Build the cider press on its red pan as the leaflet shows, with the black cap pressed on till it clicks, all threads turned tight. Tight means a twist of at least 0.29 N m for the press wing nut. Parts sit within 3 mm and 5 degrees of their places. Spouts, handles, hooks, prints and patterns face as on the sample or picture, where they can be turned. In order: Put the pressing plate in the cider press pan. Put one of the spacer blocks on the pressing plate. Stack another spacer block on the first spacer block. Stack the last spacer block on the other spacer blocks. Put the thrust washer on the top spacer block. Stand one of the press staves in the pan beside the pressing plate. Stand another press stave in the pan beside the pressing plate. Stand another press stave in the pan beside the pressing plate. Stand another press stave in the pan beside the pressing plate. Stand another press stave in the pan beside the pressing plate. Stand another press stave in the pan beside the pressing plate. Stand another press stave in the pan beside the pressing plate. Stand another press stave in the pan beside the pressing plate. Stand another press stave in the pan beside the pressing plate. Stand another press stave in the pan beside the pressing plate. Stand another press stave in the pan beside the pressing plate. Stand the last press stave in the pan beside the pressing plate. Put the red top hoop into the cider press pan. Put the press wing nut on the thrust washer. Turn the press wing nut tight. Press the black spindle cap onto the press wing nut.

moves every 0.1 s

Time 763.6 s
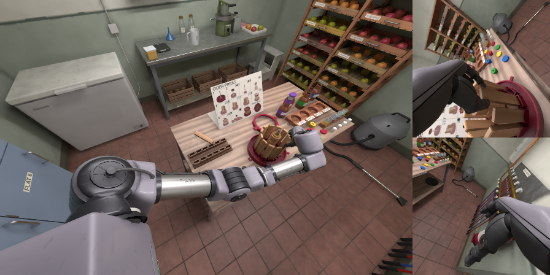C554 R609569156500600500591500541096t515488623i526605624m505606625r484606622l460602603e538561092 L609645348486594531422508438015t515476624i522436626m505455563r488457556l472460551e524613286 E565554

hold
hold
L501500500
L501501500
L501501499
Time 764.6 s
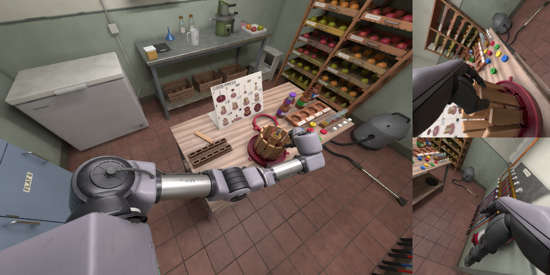C554 R609569156500600500591500541096t515488623i526605624m505606625r484606622l460602603e538561092 L610646348486594531422509438014t514475624i522437625m505455563r488457556l472460551e524613285 E565554

L499500500500500500500
hold
hold
hold
hold
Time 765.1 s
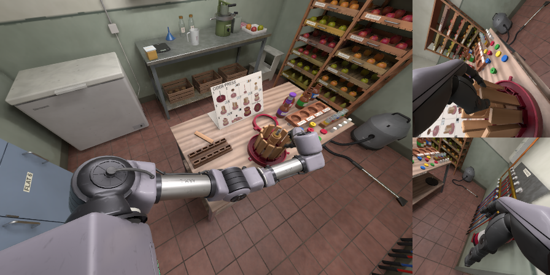C554 R609569156500600500591500541096t515488623i526605624m505606625r484606622l460602603e538561092 L609646348486594531422509438015t515476624i522436625m505455563r488457556l472460551e524613285 E565554

hold
L500498500
L500496500
L500494500
L500495500
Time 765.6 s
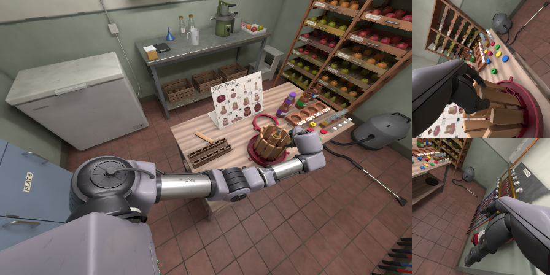C554 R609569156500600500591500541096t515488623i526605624m505606625r484606622l460602603e538561092 L609645348486594531422509438015t515476624i522436625m505455563r488457556l472460551e524613285 E565554

hold
hold
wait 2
L501501500
L501502500
L500502501
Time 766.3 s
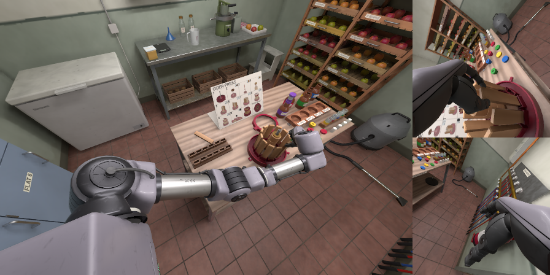C554 R609569156500600500591500541096t515488623i526605624m505606625r484606622l460602603e538561092 L610645348486594531422509438015t515476624i522436625m505455563r488457556l472460551e525612285 E565554

L500503501
L500505500
L500505499
L500506499
L500506498501500500500t501487497i499513496
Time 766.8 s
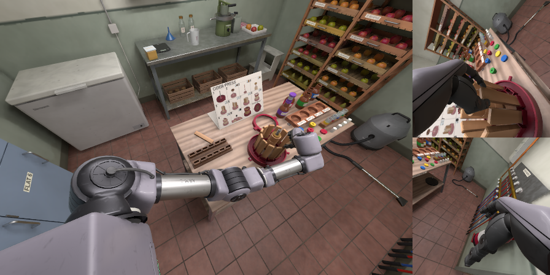C554 R609569156500600500591500541096t515488623i526605624m505606625r484606622l460602603e538561092 L610648348486594532422509438015t515476624i522436625m505455563r488457556l472460551e524613285 E565554

L500506498502500500500
L500506498
L500505499
L500506500
L500506500
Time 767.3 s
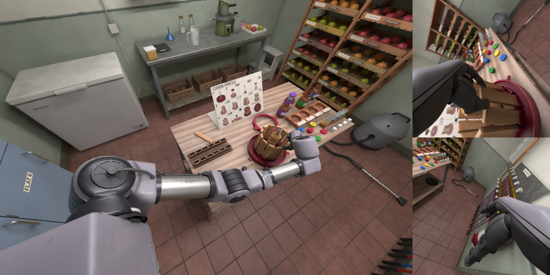C554 R609569156500600500591500541096t515488623i526605624m505606625r484606622l460602603e538561092 L610651347486593533422510439015t514475624i522436625m505455563r488457556l472460551e524614285 E565554

L500505500
L500505500
L500504500
L500503500
hold
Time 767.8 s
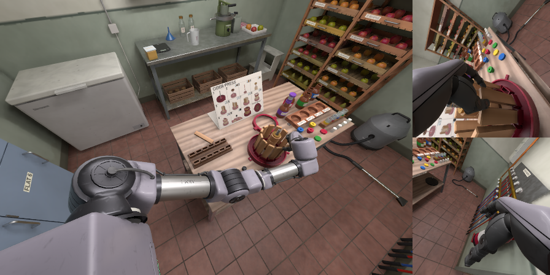C554 R609569156500600500591500541096t515488623i526605624m505606625r484606622l460602603e538561092 L610653347486593533422510438015t514475624i522436625m505455563r488457556l472460551e523614285 E565554

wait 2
Lt502493499i500507498
Lt500499500i500501500
Lt500501500i500499500
hold
Lt500501500i500499500
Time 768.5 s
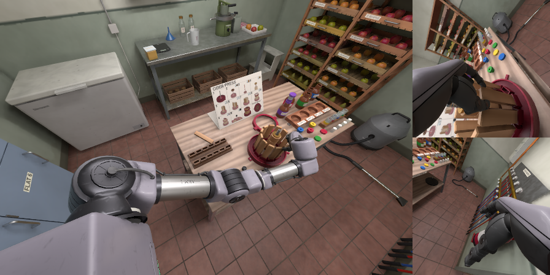C554 R609569156500600500591500541096t515488623i526605624m505606625r484606622l460602603e538561092 L610653347486593533422510438017t514477625i522435626m505455563r488457556l472460551e523614285 E565554

hold
Lt500504500i500496500
Lt501507500i501491500m500501505r500502504l500502504
Lt501506500m500502507r500503506l500501504
Lt501503500m500502507r500502508l500501504
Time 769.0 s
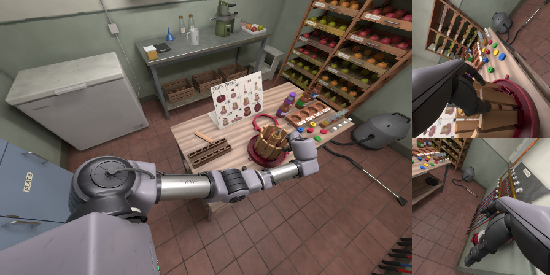C554 R609569156500600500591500541096t515488623i526605624m505606625r484606622l460602603e538561092 L610653347486593533422510439026t515482624i523426626m505457569r489460561l473461555e523614285 E565554

Lt500502500m500500506l500501504
Lm500499504r500500504l500501504
Lt500502500m500499503l500501503
hold
L499495500
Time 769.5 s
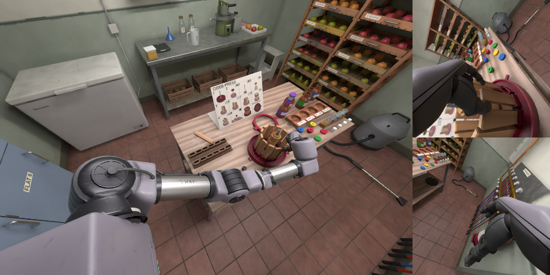C554 R609569156500600500591500541096t515488623i526605624m505606625r484606622l460602603e538561092 L610653347486593533422510438027t515483624i523425626m505457574r489460566l473462559e523614285 E565554

L499483500t500502500
L491476503501499500500t499503500
L473475507502498500500t499502500
L457485510502498500500t500499500
L450496511501498500500t500497500
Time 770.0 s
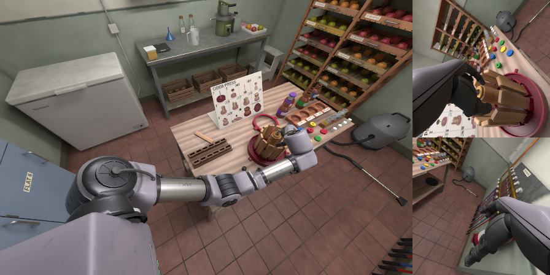C554 R609569156500600500591500541096t515488623i526605624m505606625r484606622l460602603e538561092 L597642351486593535423512437029t515484624i523425626m505457574r489460566l473462559e518622283 E565554

L447503512501498501500
L447507513502498501500
L448508514502498501500
L448509515501498501500
L449509515501498501500
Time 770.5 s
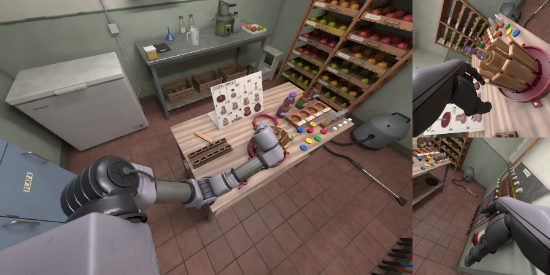C554 R609569156500600500591500541096t515488623i526605624m505606625r484606622l460602603e538561092 L568646358484592537425513435026t515482624i523425626m505457574r489460566l473462559e500639285 E565554

L449509516501498501500
L450509517501497500500
L450509519502497500500
L451510520501497501500
L450510521500497500500
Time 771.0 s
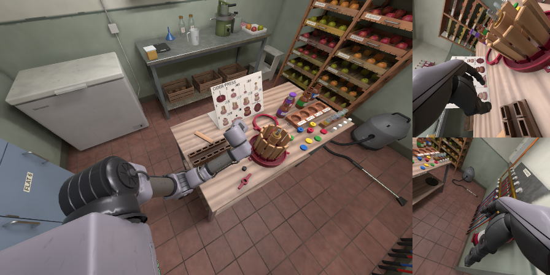C554 R609569156500600500591500541096t515488623i526605624m505606625r484606622l460602603e538561092 L541651368482591538428514432026t515482624i523425626m505457574r489460566l473462559e475648294 E565554

L452509522499496499500
L453510523498494499500
L453510526497493499500
L453510527496493499500
L454510528496494499500
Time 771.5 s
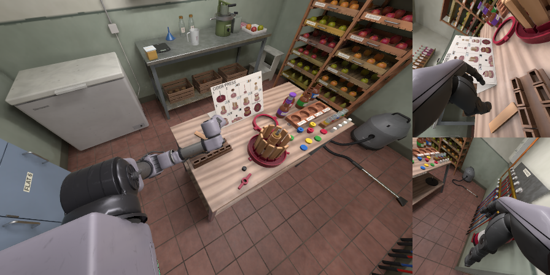C554 R609569156500600500591500541096t515488623i526605624m505606625r484606622l460602603e538561092 L515657381480593531437512424026t515482624i523425626m505457574r489460566l473462559e441641314 E565554

L456510528497494499500
L457511529497493499500
L457514530497493499500
L460519528497493498500
L465527525496493498500
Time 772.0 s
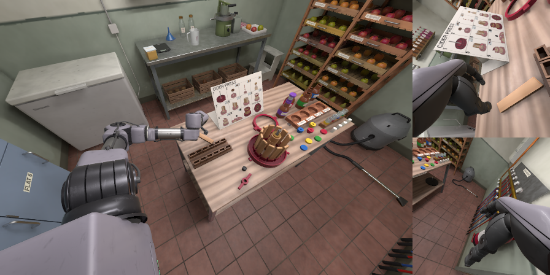C554 R609569156500600500591500541096t515488623i526605624m505606625r484606622l460602603e538561092 L492666396479595523447509416026t515482624i523425626m505457574r489460566l473462559e414611334 E565554

L472536521496492498500
L481543514496492498500
L489543507497494499500
L497531502499497500500
L500519500
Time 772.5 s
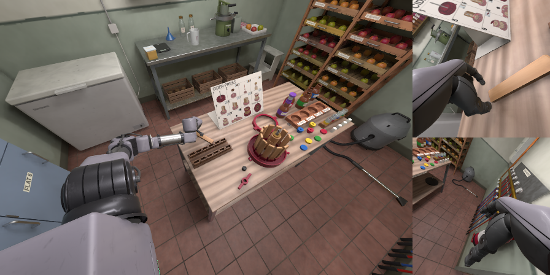C554 R609569156500600500591500541096t515488623i526605624m505606625r484606622l460602603e538561092 L485685401479597515456505410026t515482624i523425626m505457574r489460566l473462559e417622327 E565554

L500508500
hold
hold
hold
L500505500
L500510500
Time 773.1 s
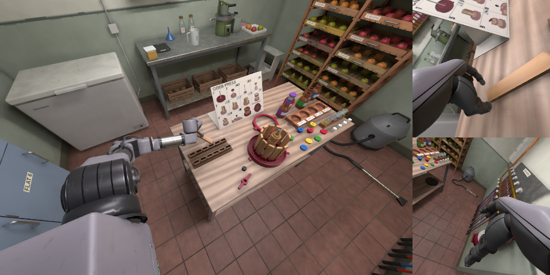C554 R609569156500600500591500541096t515488623i526605624m505606625r484606622l460602603e538561092 L484687401479596516456505410026t515482624i523425626m505457574r489460566l473462559e418625325 E565554

L501512499
L500509500
L500505500500500499500
hold
hold
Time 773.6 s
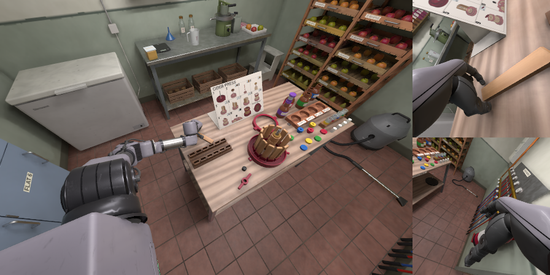C554 R609569156500600500591500541096t515488623i526605624m505606625r484606622l460602603e538561092 L485691401480597516456505410026t515482624i523425626m505457574r489460566l473462559e420628323 E565554

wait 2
Lt500497500i500504500
Lt500495500i499506500
hold
Lt500495500i499506500
Lt500496500i499506500
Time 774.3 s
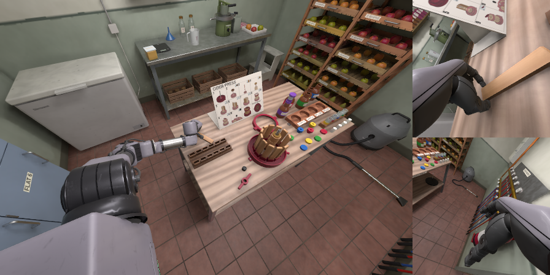C554 R609569156500600500591500541096t515488623i526605624m505606625r484606622l460602603e538561092 L485691401479597515456505410018t514478624i522433626m505457574r489460566l473462559e420628323 E565554

Lt500496500i499506500
Lt500495500i499506500
Lt501496499i500505498
Lm500500498r500499498l500500498
Lm500500497r500500497
Lm500500497r500500497l500500498
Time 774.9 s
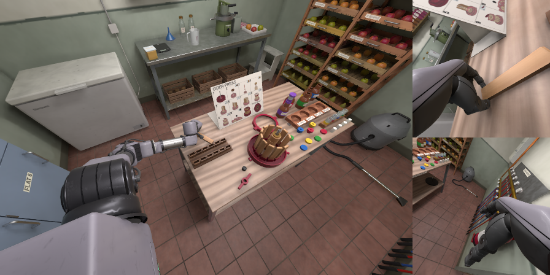C554 R609569156500600500591500541096t515488623i526605624m505606625r484606622l460602603e538561092 L485691401480597516456505410015t514476624i522436625m505456572r489460564l473462558e420628323 E565554

Lm500500497r500499498l500499498
hold
hold
hold
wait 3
L501494500
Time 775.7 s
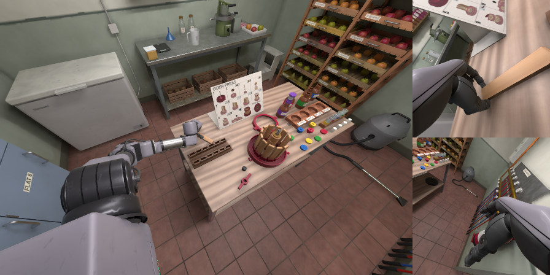C554 R609569156500600500591500541096t515488623i526605624m505606625r484606622l460602603e538561092 L485691401480597515456505410015t514476624i522436625m505456569r489459562l473461556e420628323 E565554

L503482499
L506470497
L509462494
L514460490
L519463487
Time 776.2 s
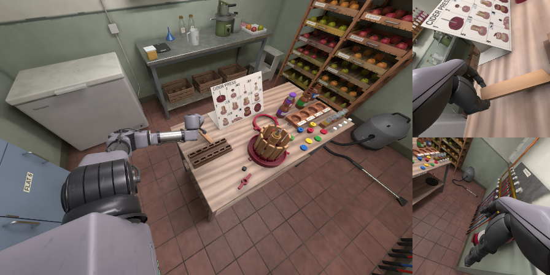C554 R609569156500600500591500541096t515488623i526605624m505606625r484606622l460602603e538561092 L490673398480597516456506410016t515477624i522436625m505456569r489459562l473461556e415618330 E565554

L523465484
L526467482
L528471481
L530473479
L525477483
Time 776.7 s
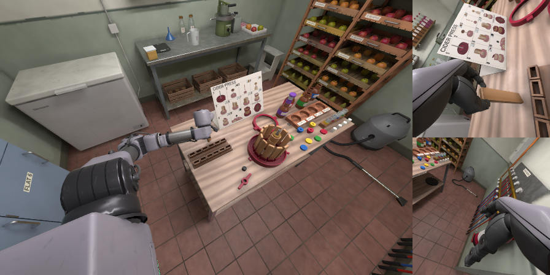C554 R609569156500600500591500541096t515488623i526605624m505606625r484606622l460602603e538561092 L504657388480597516456505410016t515477624i522436625m505456569r489459562l473461556e426625329 E565554

L516482489
L507488495
hold
L501499500
L500500500
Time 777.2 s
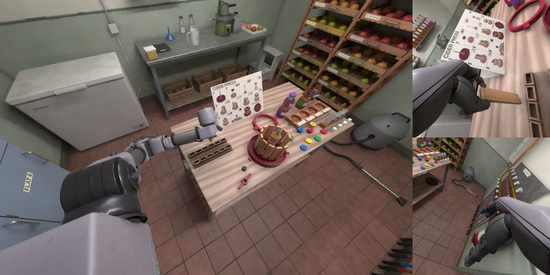C554 R609569156500600500591500541096t515488623i526605624m505606625r484606622l460602603e538561092 L507652386480597516456505410016t515477624i522436625m505456569r489459562l473461556e432629328 E565554

hold
hold
hold
L499500500
hold
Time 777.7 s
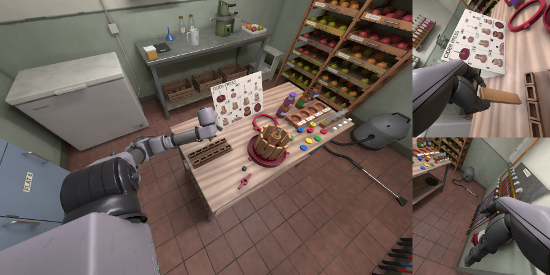C554 R609569156500600500591500541096t515488623i526605624m505606625r484606622l460602603e538561092 L507652386479597516456505410016t515477624i522436625m505456569r489459562l473461556e432629328 E565554

hold
hold
L500492500
L499485500
L499483501
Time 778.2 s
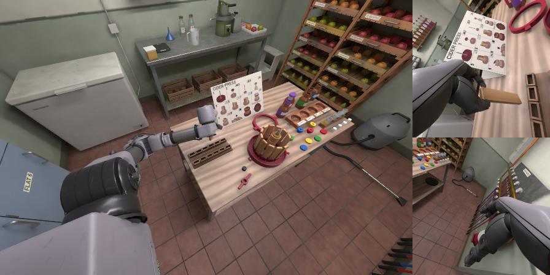C554 R609569156500600500591500541096t515488623i526605624m505606625r484606622l460602603e538561092 L507648386480597516456505410016t515477624i522436625m505456569r489459562l473461556e431627330 E565554

L500485500
L500489500
L500493500
hold
Lt500496499m500500499r500500499
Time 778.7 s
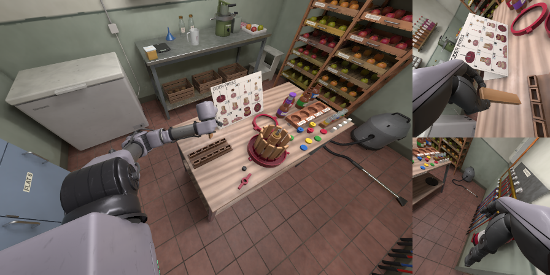C554 R609569156500600500591500541096t515488623i526605624m505606625r484606622l460602603e538561092 L507644385480597516456505410016t515477624i522436625m505456569r489459562l473461556e431623333 E565554

hold
hold
B502503497
B507511487
B514522474
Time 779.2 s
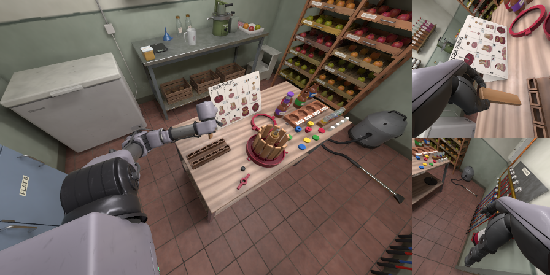C554 R605569156500600500592500540096t515488623i526605624m505606625r484606622l460602603e534561092 L506645386480597516455505411015t514477624i522436625m505456569r488459561l473461556e427623333 E565554

B521533460
B528542449
B532548443
B535551439
B534550439
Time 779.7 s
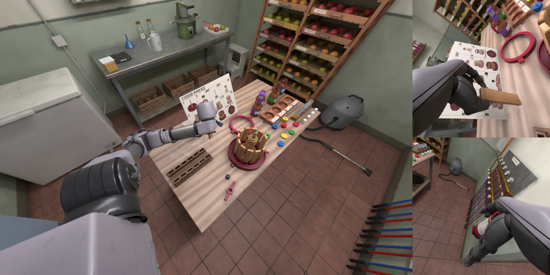C554 R608573157500600500592500539096t515488623i526605624m505606625r484606622l460602603e538564092 L511648388480597516454505411015t514477624i522436625m505456569r488459561l473461556e431627333 E565554

B533548441
B528542449
B523535458
B516524471
B508513484
